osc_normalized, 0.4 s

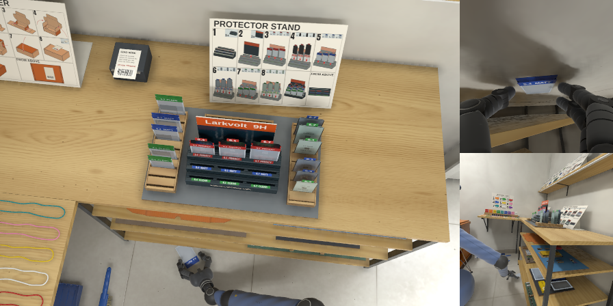R 790 147 28, 67 44 -60, -47 88 12, 80, tips 0 -52 177, 15 51 178, -15 51 178. Base. Camera 518 -47 2200, 36 0 -93, 1 -100 0

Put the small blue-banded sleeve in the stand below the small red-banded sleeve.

[-0.008, 0.008, -0.036, -0.015, -0.007, 0.000, -0.03, 0.000, -0.009, 0.000, 0.000, 0.006, 0.000, 0.000, 0.000, 0.000, 0.000, 0.000, 0.000]
